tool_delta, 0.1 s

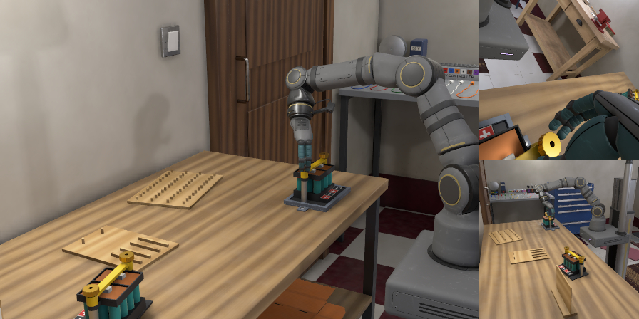R 148 467 1411, -1 100 0, -12 0 -99, 30, tips 12 18 104, 20 61 105, 5 60 105. Base. Camera 573, -1 30 95, 100 3 0

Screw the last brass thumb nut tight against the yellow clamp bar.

R500500500500500469501t500500500i500500500m500500500
